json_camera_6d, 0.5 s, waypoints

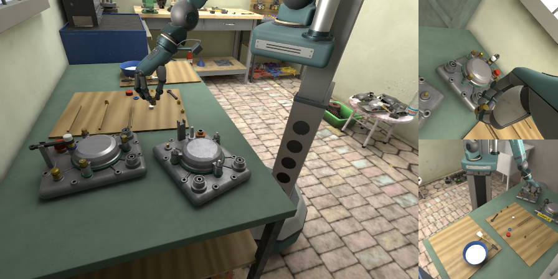R -166 -126 659, -6 81 59, -84 28 -46, 8, tips 15 36 124, 25 57 126, 6 60 125. Base. Camera 1251, 6 -81 -59
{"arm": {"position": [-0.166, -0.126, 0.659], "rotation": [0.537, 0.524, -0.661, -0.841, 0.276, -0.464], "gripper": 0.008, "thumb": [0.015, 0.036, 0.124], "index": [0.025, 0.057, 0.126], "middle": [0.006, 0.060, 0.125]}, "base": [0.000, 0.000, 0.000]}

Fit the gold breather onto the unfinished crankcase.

{"arm": {"position": [-0.117, -0.053, 0.614], "rotation": [0.671, 0.464, -0.579, -0.740, 0.363, -0.567], "gripper": 0.000, "thumb": [0.017, 0.051, 0.119], "index": [0.022, 0.048, 0.123], "middle": [0.006, 0.052, 0.122]}, "base": [0.000, 0.000, 0.000]}
